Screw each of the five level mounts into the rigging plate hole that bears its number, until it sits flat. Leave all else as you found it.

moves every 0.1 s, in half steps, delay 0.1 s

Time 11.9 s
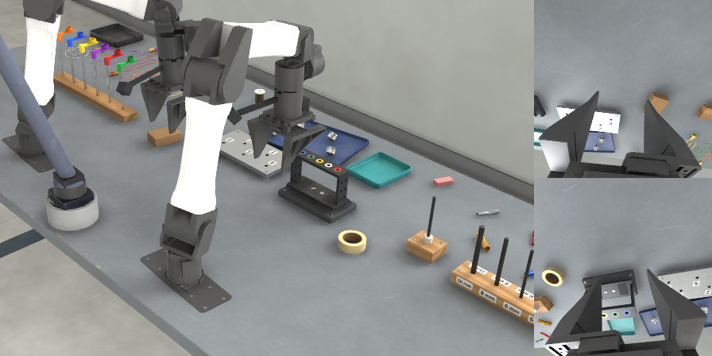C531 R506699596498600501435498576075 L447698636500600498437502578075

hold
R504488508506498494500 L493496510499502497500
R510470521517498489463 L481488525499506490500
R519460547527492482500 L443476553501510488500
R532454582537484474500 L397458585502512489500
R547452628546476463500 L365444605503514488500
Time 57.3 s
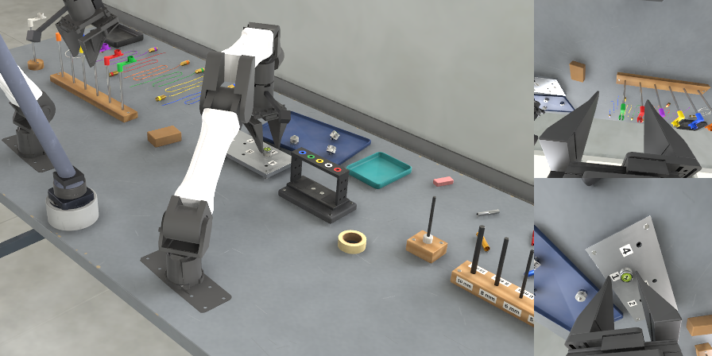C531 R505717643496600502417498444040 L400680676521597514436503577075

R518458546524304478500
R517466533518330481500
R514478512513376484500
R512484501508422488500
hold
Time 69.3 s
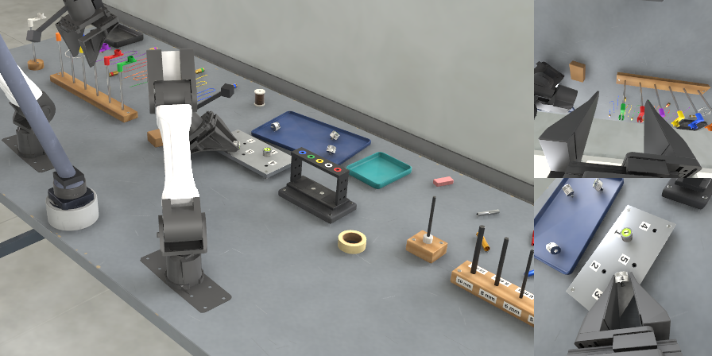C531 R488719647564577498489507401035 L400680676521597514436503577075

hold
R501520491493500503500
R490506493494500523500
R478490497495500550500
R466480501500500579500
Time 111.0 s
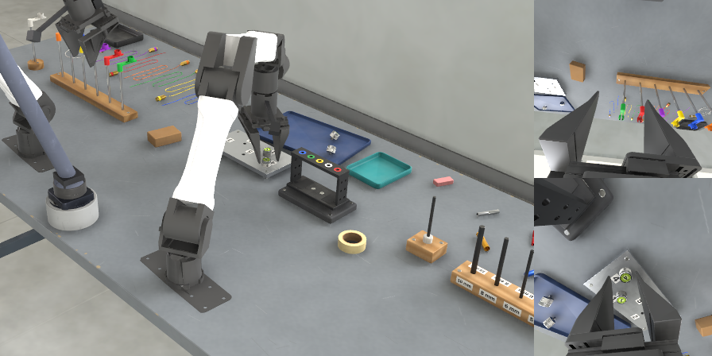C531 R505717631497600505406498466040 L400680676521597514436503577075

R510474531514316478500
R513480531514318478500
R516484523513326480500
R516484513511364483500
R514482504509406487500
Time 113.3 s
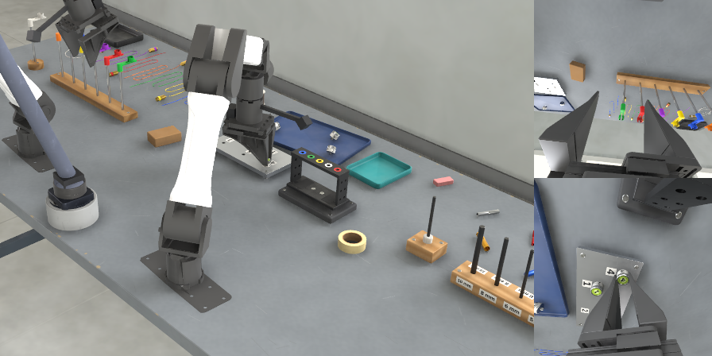C531 R505718630496600504453502412019 L400680676521597514436503577075

R487504491487680508500
R488504497487682508500
R491504503490682508500
R493504507490682508500
R497500515494682506500
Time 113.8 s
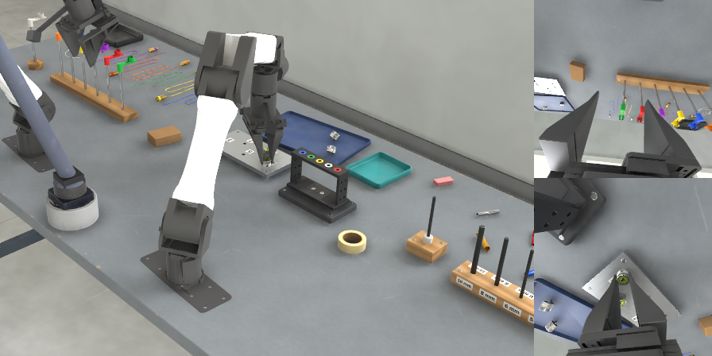C531 R505718630496600505401497490019 L400680676521597514436503577075

R503488521501680506500
R510476528508680503500
R515474532509680504500
R518476531511682502500
R522476532512682501500
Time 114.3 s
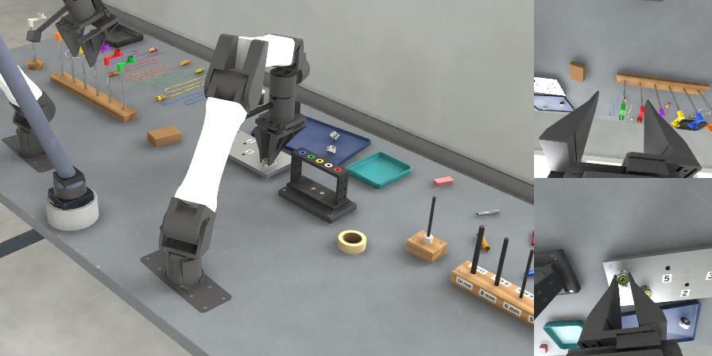C531 R505717631497600505437495577019 L400680676521597514436503577075

R524478528512676501500
R522480517508640498500
R519482508508598496521
R518482505
hold
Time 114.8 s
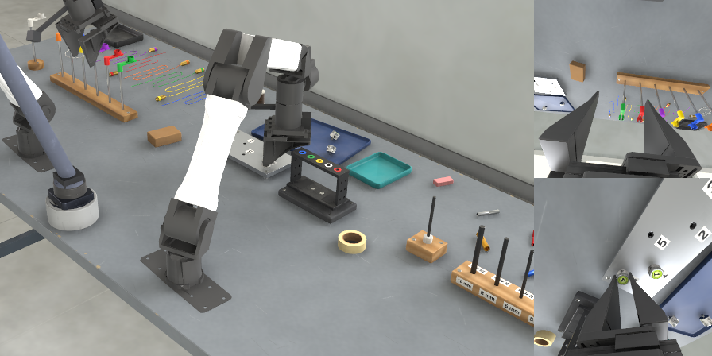C531 R506717631498600505513495599032 L400680676521597514436503577075

hold
R516482506507504493500
R504490491501464496500
R491500477496420499500
R490500479496378499500
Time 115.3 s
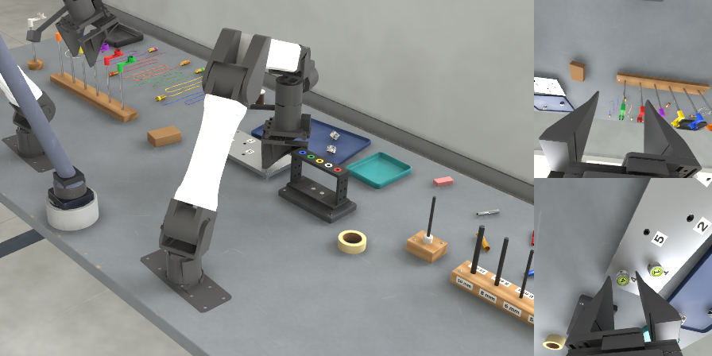C531 R505717631499600504515496599040 L400680676521597514436503577075

R493500486497350501500
R495508489497334501500
R493512488496326499500
R495510489497322498500
R499506494501320496500
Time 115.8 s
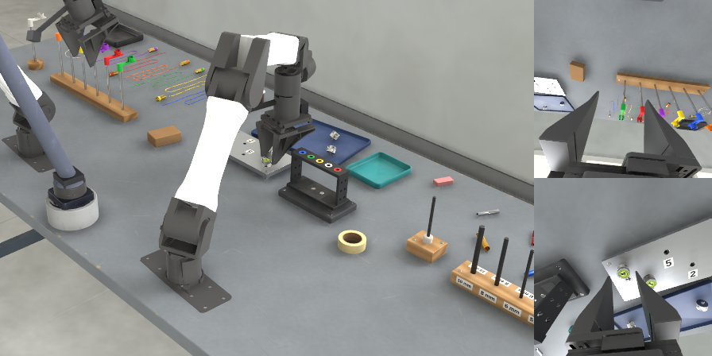C531 R506716632498600506441494580040 L400680676521597514436503577075

R505494503506320492500
R509484511510320485500
R512484518511320483500
R511484519511318483500
R509484518509318482500
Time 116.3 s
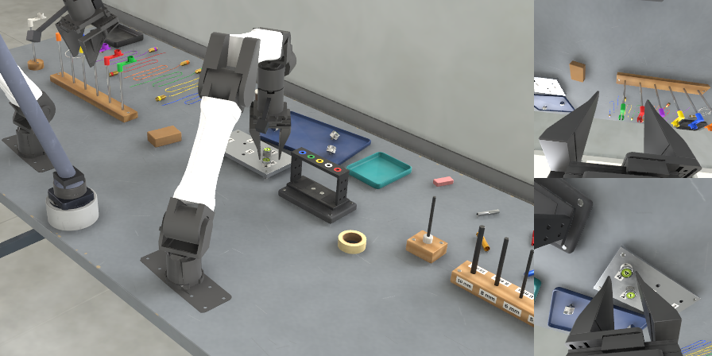C531 R506715632498600507400498495040 L400680676521597514436503577075

R508478524512316482500
R507474529517316482500
R505474532517316482500
R507478529517318482500
R508482527516326484500
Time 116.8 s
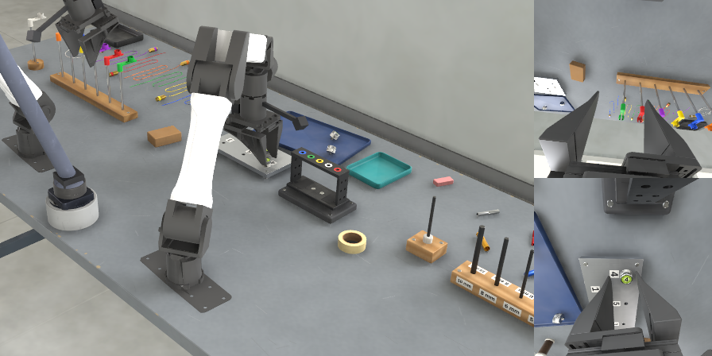C531 R506716631497600505450503414040 L400680676521597514436503577075

R507484514513362487500
R507484504511406491500
R504482505
R507482507511470495500
hold
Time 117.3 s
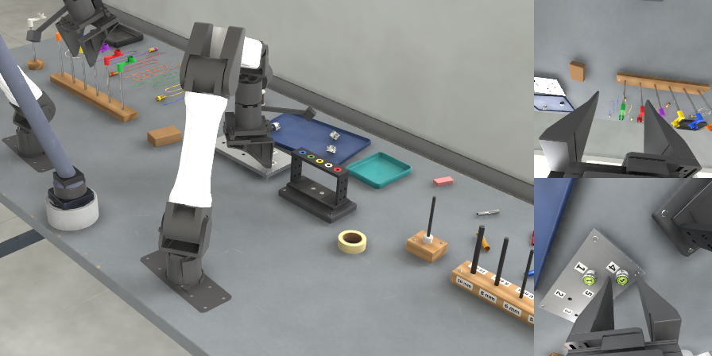C531 R505717630497600504512504401040 L400680676521597514436503577075

hold
R509480508509496497477
hold
hold
hold
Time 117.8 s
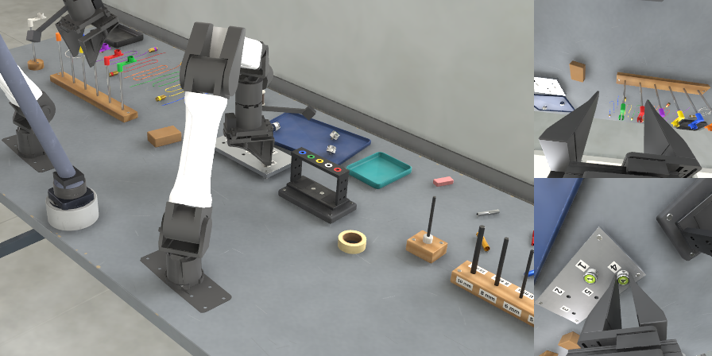C531 R506717630497600504517505402019 L400680676521597514436503577075

R508480506508498498496
R507480507508498498496
R507482504508506498500
R498494492499540502500
R491506482490584508500
R484508480486624510500
R481508482485652512500
R483506482483668511500
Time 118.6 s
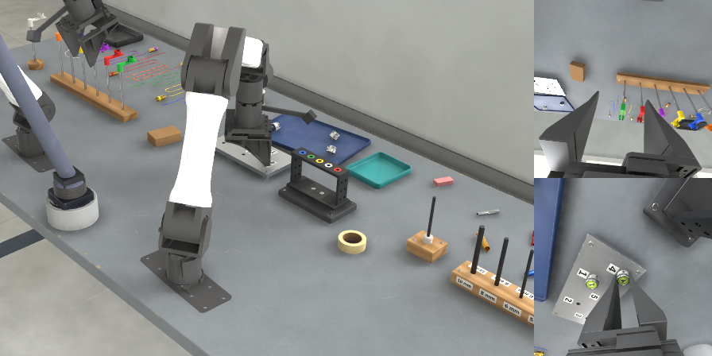C531 R505718630496600504487504401019 L400680676521597514436503577075

R487506484484676509500
R486504488484678509500
R483504493486678510500
R484504499487680508500
R485502504489680509500
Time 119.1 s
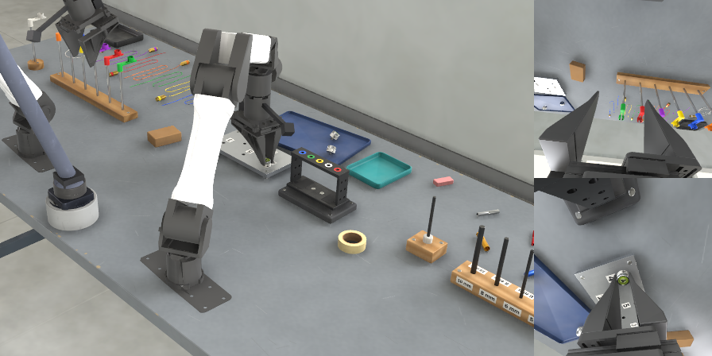C531 R505718630495600504412498453019 L400680676521597514436503577075

R488502511491680511500
R491500518493680510500
R497486527501680510500
R504474534507682507500
R510472536508682506500
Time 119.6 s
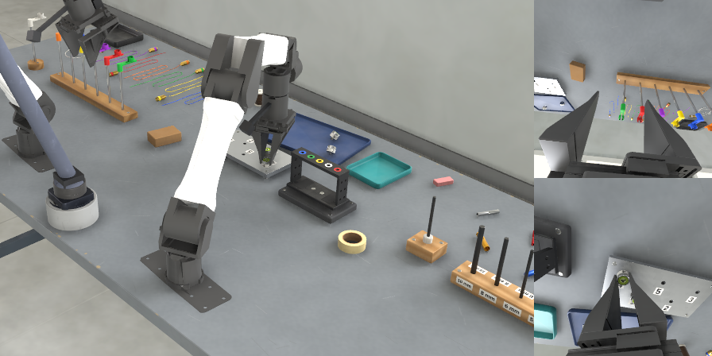C531 R505718631496600505412494547019 L400680676521597514436503577075

R515474534509684504500
R521474533511684502500
R525476531512676501500
R523478520508640498500
R519478508508598496521
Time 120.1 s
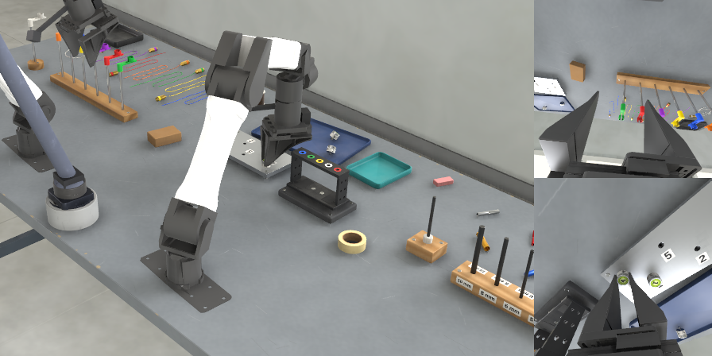C531 R505717631497600505489494599019 L400680676521597514436503577075

R517478504
R514480504507536493500
hold
R516482506507506493500
R504492491501466496500
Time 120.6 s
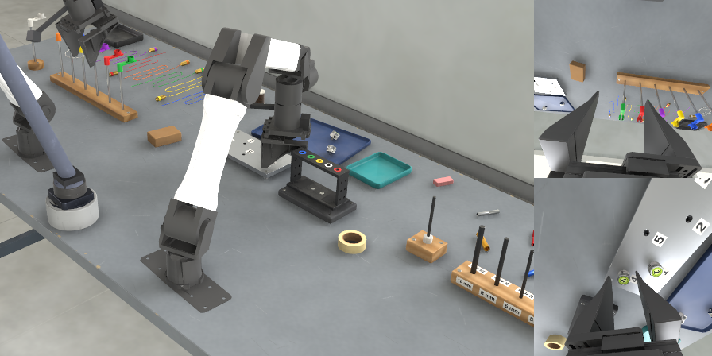C531 R505717631498600506520495598040 L400680676521597514436503577075

R493502478496420499500
R493502478496378499500
R496502485496350499500
R498510489497334498500
R494514487495326497500
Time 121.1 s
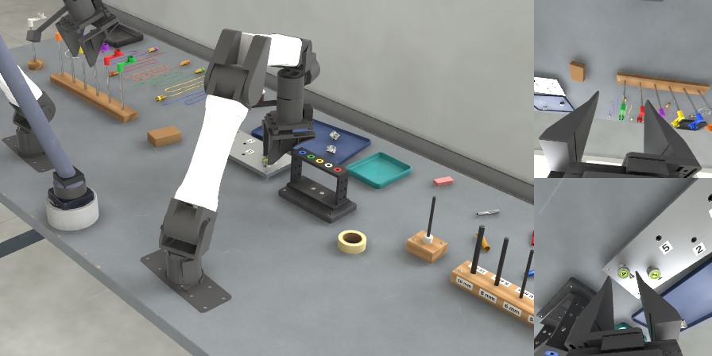C531 R506715631499600507475493596040 L400680676521597514436503577075

R497512486495322497500
R503506492497320493500
R511494502503320488500
R515482510509320482500
R516482513509320479500
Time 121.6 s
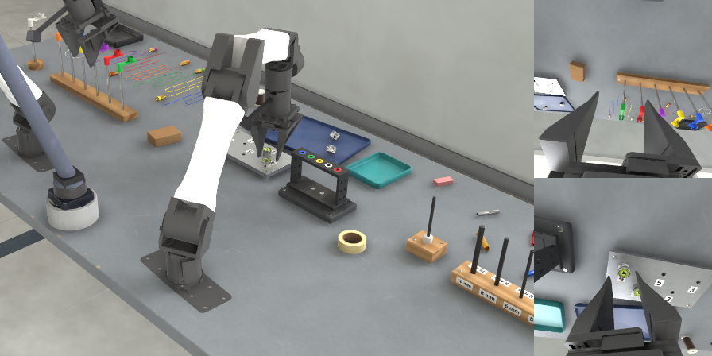C531 R505715632498600507406496534040 L400680676521597514436503577075

R515482517509318479500
R515482517509318479500
R515476524513318480500
R513474531516318479500
R510476531516318479500
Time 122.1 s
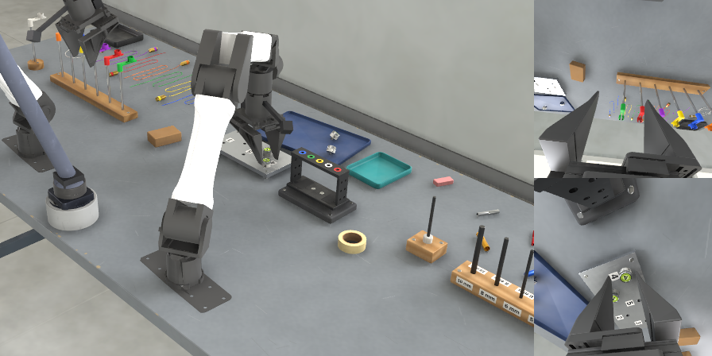C531 R505716631497600505420501440040 L400680676521597514436503577075

R510480531514318478500
R513484528513326480500
R512486515511362483500
R511484505508406488500
R509482504
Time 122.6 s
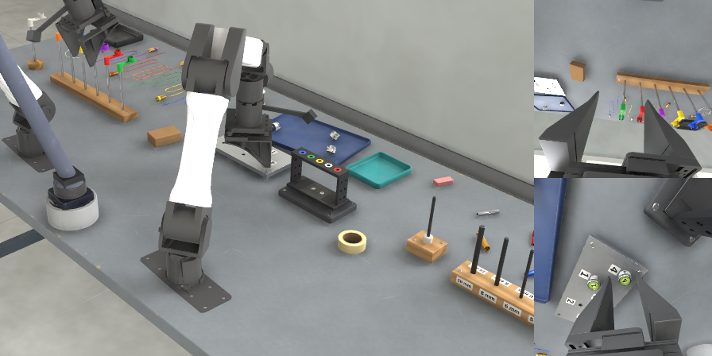C531 R506717631497600505499504400040 L400680676521597514436503577075

hold
hold
hold
R514478504509496494474
hold
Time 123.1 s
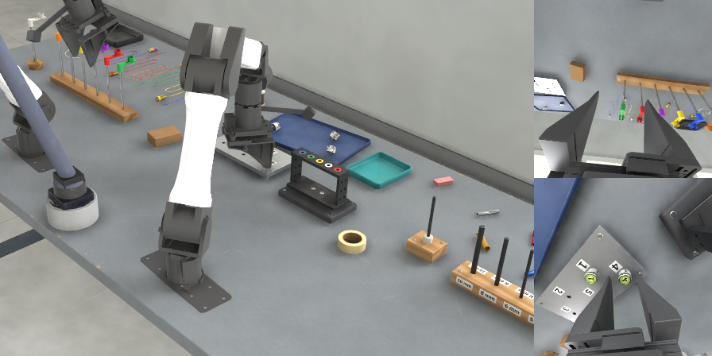C531 R505718631497600504516505401040 L400680676521597514436503577075

hold
hold
R510480507511504495500
R501492498503532499492
R493504488495564504500
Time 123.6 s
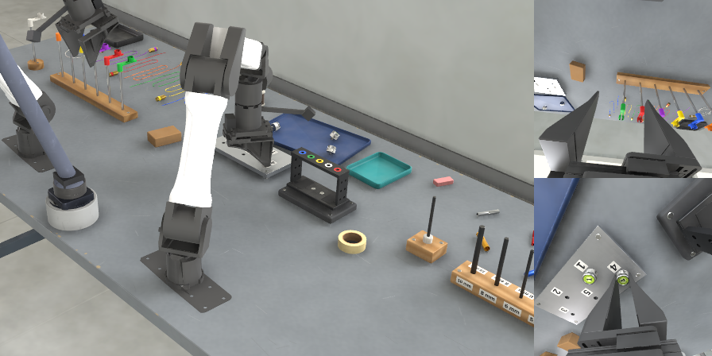C531 R505718630497600503516504401019 L400680676521597514436503577075

R487506487491598506500
R486506488489618509500
R491506496490604508500
R498506503494578506518
hold
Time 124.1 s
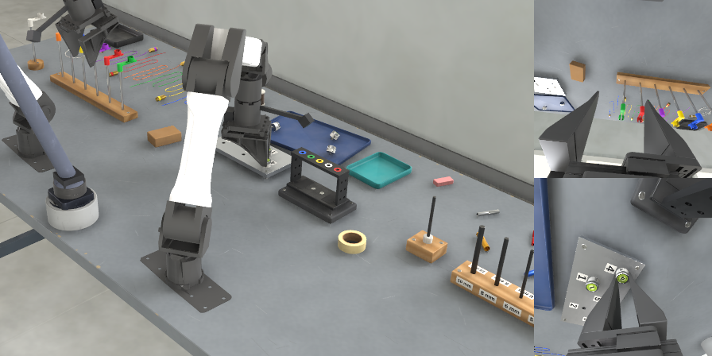C531 R504718630494600503474502403019 L400680676521597514436503577075

hold
hold
R499510497
hold
hold
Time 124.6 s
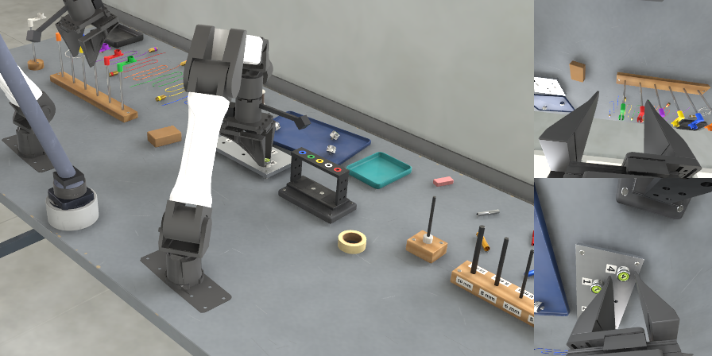C531 R504718631495600504460502409037 L400680676521597514436503577075

R502484501503504499500
R502458504512502496500
R503430507521502494500
R503398509530502491500
R507364514541506489500
R513348523547512488500
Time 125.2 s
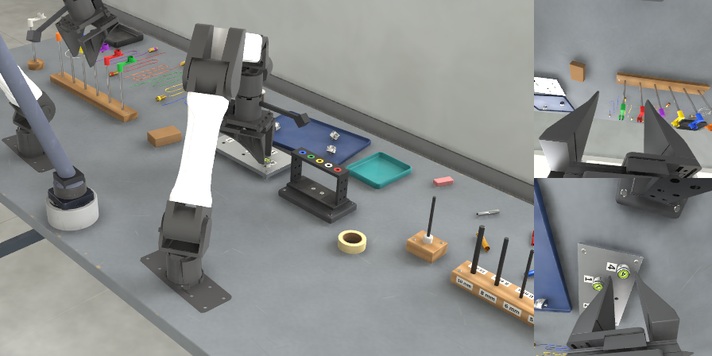C531 R504714631496600508459506409037 L400680676521597514436503577075

R528356531549536487500
R545382540549564492500
R571430562548602501500
R595470581547632509500
R610496595549654521500
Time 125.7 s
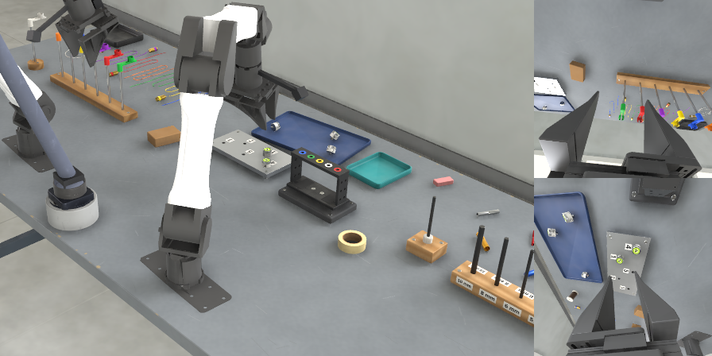C531 R507693635504595531444527422037 L400680676521597514436503577075

R616522604552662530500
R612532602558664539500
R612520599566662542500
R616502604576660544500
R621492607586656543500
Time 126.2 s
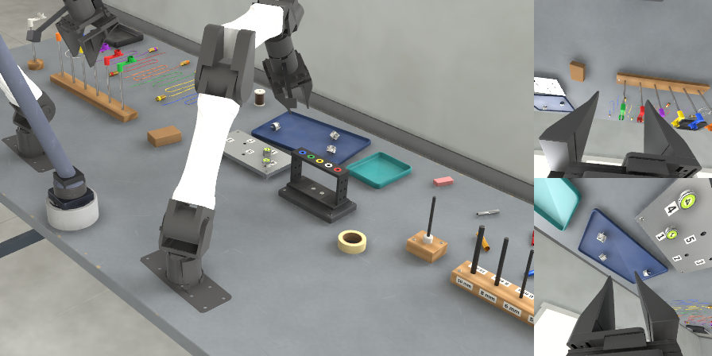C531 R525693651524586545404527500037 L400680676521597514436503577075

R622496606590650546500
R619508596585638545500
R603536581570612539500
R579572558547584531500
R550610529519554525500
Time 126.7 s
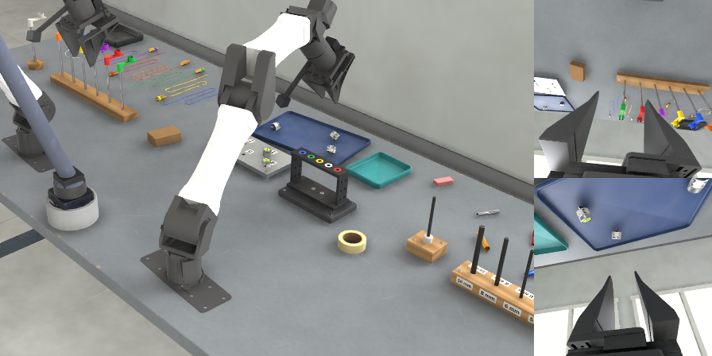C531 R545691668546570555433487573037 L400680676521597514436503577075

R530620513502532518500
R518604505495520511500
R513582499490512508500
R514558497
hold
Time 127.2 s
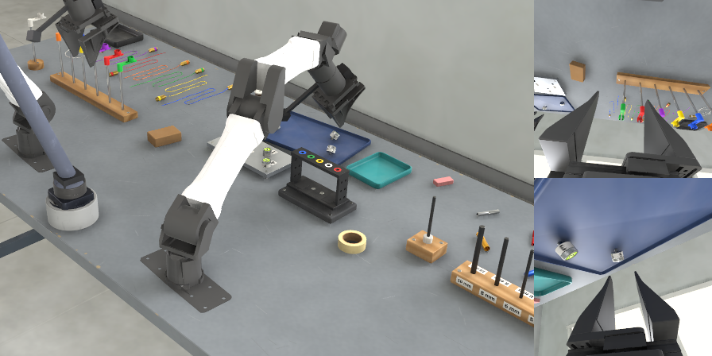C531 R548709670547575547452477585037 L400680676521597514436503577075

hold
hold
R503522499501502503500
R497526505502498504500
R494534506504498505500
R492536504
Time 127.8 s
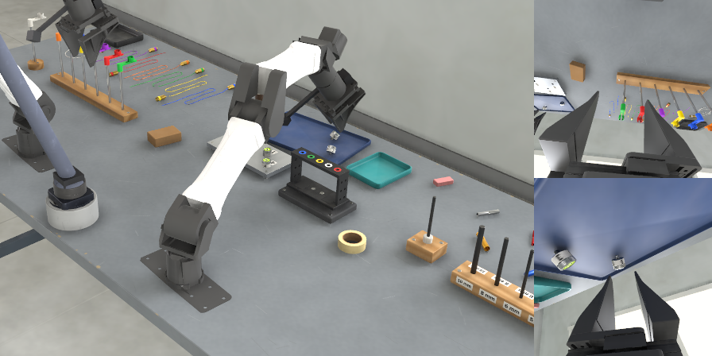C531 R549713671547576546453478585037 L400680676521597514436503577075

R494524506505498503500
R498504511508498503500
R496510507
R492514502
hold
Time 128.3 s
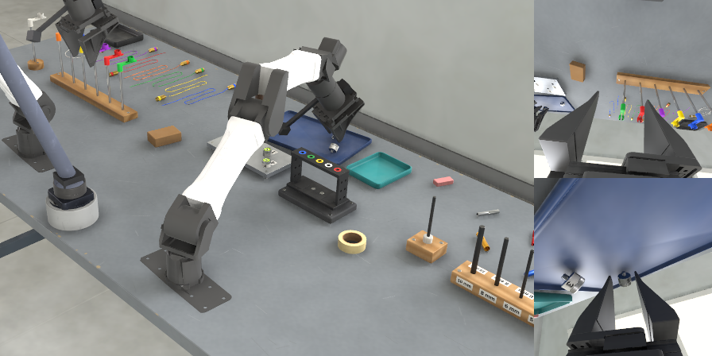C531 R548718671546576545452478585037 L400680676521597514436503577075

R493512500501498506500
R491514496
hold
hold
hold
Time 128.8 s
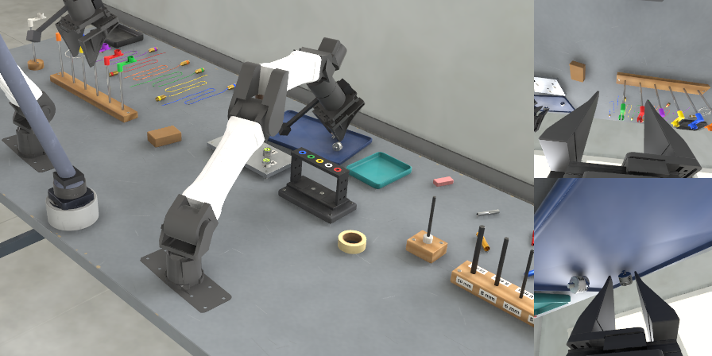C531 R548718671546576546452477585037 L400680676521597514436503577075

hold
hold
hold
hold
hold
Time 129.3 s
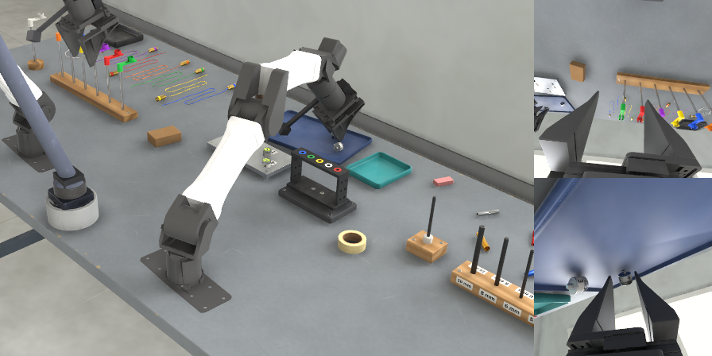C531 R548718671546576546452477585037 L400680676521597514436503577075

hold
hold
hold
hold
hold
